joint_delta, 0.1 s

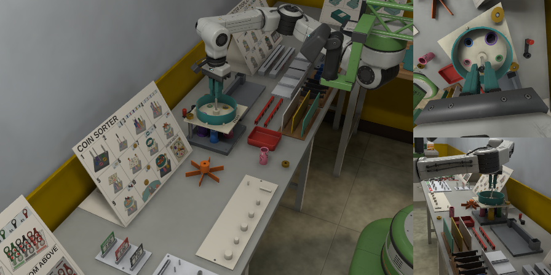R joints 24 99 -87 81 -82 95 -17, 832 176 200, 0 0 -100, 96 -27 0, 14. Torso joints 331. Base. Camera 228 1434 1098, 36 -70 -62, -89 -45 -1

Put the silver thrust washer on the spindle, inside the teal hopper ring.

R502496497504497496502494 B500500500
